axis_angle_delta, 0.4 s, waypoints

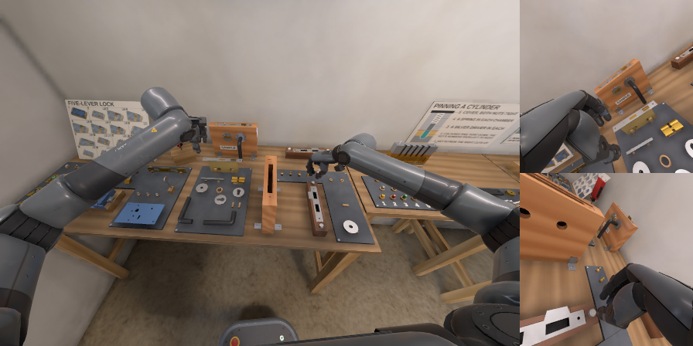R 620 -274 94, 0 0 -100, 80 60 0, 11, tips 17 33 124, 25 61 124, 6 61 125, -13 40 67. L 669 173 239, 5 0 -100, -100 8 -5, 44, tips 17 -15 124, 26 -75 125, 6 -75 125, -13 -40 67. Base. Camera 131 -6 613, 70 -5 -71, -7 -100 0

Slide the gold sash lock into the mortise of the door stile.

right position: 0.0 0.0 0.0; rotation: 0.19 -0.95 -0.24 0.1; gripper: 1.2; thumb: 0.0 0.0 0.0; index: 0.0 0.0 0.0; middle: 0.0 0.0 0.0; ring: 0.0 0.0 -0.1
left position: 5.5 -3.5 -7.0; rotation: -0.12 -0.99 -0.12 0.6; gripper: 3.5; thumb: -0.1 -0.4 0.0; index: 0.0 0.0 0.0; middle: 0.0 0.1 0.0; ring: 0.0 -0.1 0.0
base: 0.0 0.0 0.0
